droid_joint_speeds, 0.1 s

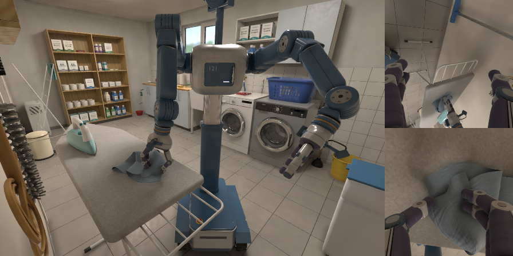R joints 119 1 93 148 27 -47, 559 -286 918, 2 -23 -97, -27 -94 22, 44, tips 0 -33 146, 12 27 147, -12 28 147. L joints 108 4 54 46 -52 110, 730 128 1012, 20 -57 -79, 75 -43 50, 126, tips 0 75 145, 12 -74 147, -12 -74 147. Torso joints 838. Camera 1152 -136 1296, -94 -1 -34, -1 100 0

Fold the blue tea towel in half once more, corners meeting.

[0.00, 0.00, 0.00, 0.00, 0.00, 0.00, 0.61, 0.000, 0.000, 0.000, 0.000, 0.000, 0.000, 0.000, 0.000, 0.000, 0.00, 0.00, 0.01, 0.00, 0.00, 0.00, 0.00, 0.000, 0.000, 0.000, 0.000, 0.000, 0.000, 0.000, 0.000, 0.000, 0.000]
